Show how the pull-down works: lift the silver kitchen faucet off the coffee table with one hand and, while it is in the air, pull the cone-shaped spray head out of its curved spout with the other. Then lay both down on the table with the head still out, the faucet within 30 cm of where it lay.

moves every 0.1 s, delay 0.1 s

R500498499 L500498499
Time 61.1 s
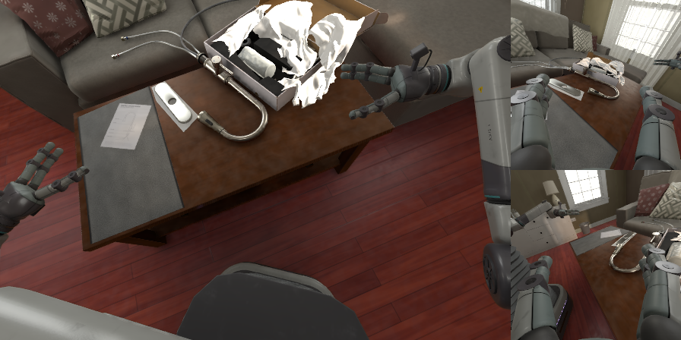C567 R550605343401516503506517598126t500425646i512574647m488574647e604605244 L384607305553510584584479450126t500575645i512426647m488426647e410602177 E514547

E504490
E513465
E524436
E531418
L500499499 E529422
R500499499 E520446
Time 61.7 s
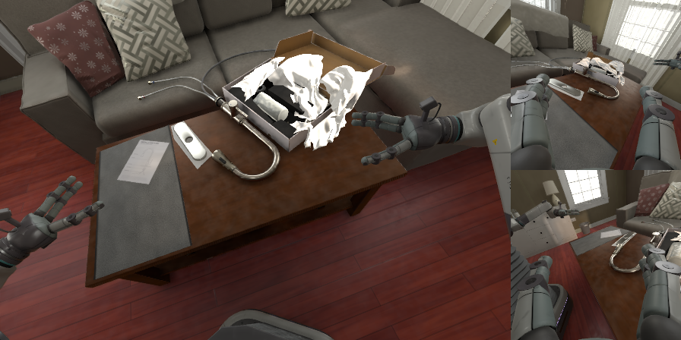C552 R559610333402517512515517597126t500425646i512574647m488574647e604609231 L391611311560510580579479443126t500575645i512426647m488426647e405606181 E519533

hold
hold
hold
hold
hold
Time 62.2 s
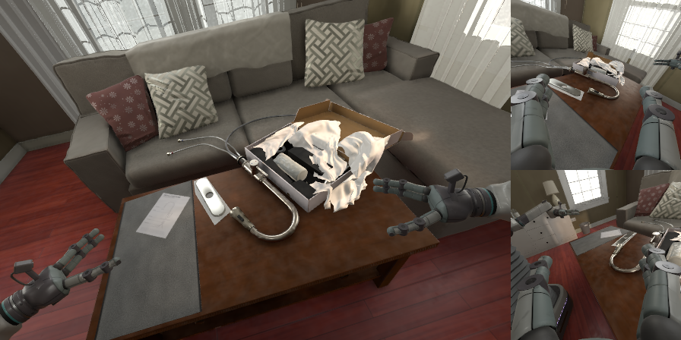C544 R564613328403517517519517597126t500425646i512574647m488574647e604612224 L395614314564510577577479439126t500575645i512426647m488426647e403609184 E522524

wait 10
L505499503500500501500t500497500i500503500m500503500
L512501507499500502500t500492500i500509500m500509500
L521502514497500503500t500488500i500512500m500512500
L529504521495500505500t500489500i500511500m500511500
L535505526494500506500t500491500i500511500m500511500
L540506529494500507500t500493500i500511500m500511500
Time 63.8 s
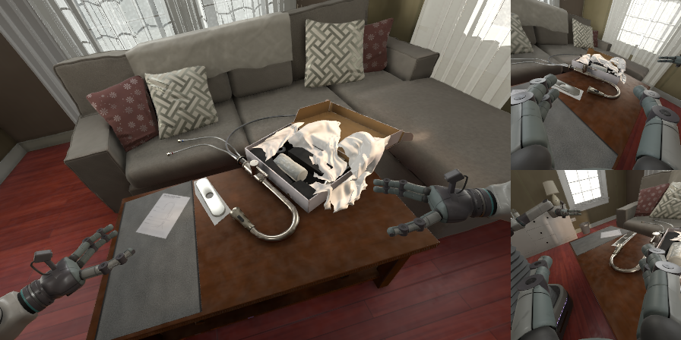C544 R564613329403517517519517597126t500425646i512574647m488574647e604612224 L404616321563518576578480440106t500562646i512439647m488439647e398608186 E522524

L543507530494500507500t500495500i500511500m500511500
L545508529493500508500t500495500i500511500m500511500
L545509526492500508500t500494500i500511496m500511496
L547509523492500509500t500492500i500511492m500511492e484508536
L548510520492500509500t500491499i500512486m500512486e497518539
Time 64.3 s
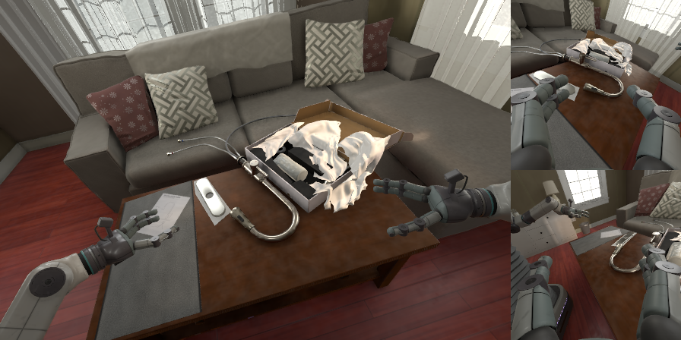C544 R564613328403517517519517597126t500425646i512574647m488574647e604612224 L427622336560536572579483442079t500553646i512457645m488457645e386608200 E522524

L549510517492500510500t500491497i500512487m500512487e507524541
L550512515491500511500t500491493i500504493m500504493
L549513511491499511500t500491490i500504496m500504496
L550514508491499511500t500489487
L550514504490500511500t500490494i500501499m500501499
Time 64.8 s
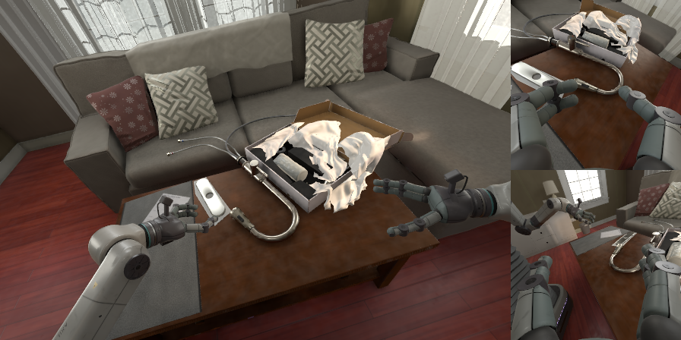C544 R564613328403517517519517597126t500425646i512574647m488574647e604612224 L453629344552556564582489444052t500538638i512469631m488469631e392620221 E522524

L551515501490501511500t500491500i500507498m500507498
L552516499490501511500t500503501i500501500m500501500
L551517498489500511500t500501496
L550519499489500511500t500501495
L548522502489501511500t500496498i500503499m500503499
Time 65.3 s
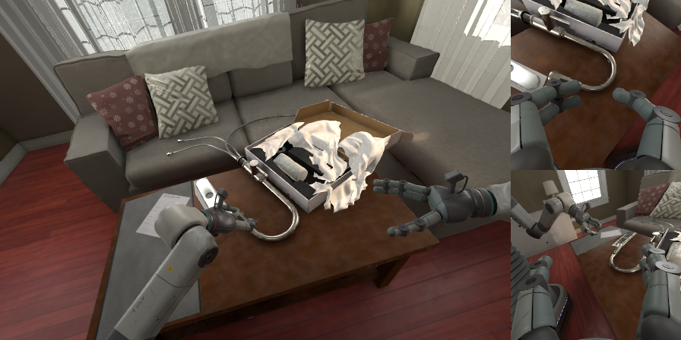C544 R564613328403517517519517597126t500425646i512574647m488574647e604612223 L480639345538577552584495445043t500532632i512472630m488472630e408628243 E522524

L546526505488501511500t500491498i500508497m500508497
L542529509488501511500t500498499i500499500m500499500
L539533513487500511500t500502499
L533536518487500510500e543492540
L529537521487500509500i500497501m500497501e541488538
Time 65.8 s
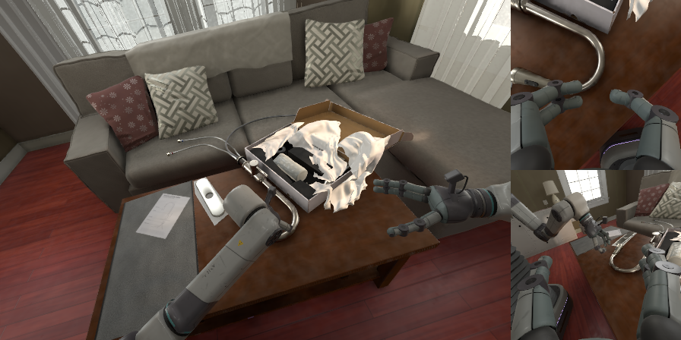C544 R564613328403516517519517597126t500425646i512574647m488574647e604612223 L502656349521592532584500445039t500529629i512472630m488472630e430628264 E522524

L521535520489500508500e536487533
L516532519490500506500
L510524514493500504500
L506514509496500502500
L502506504
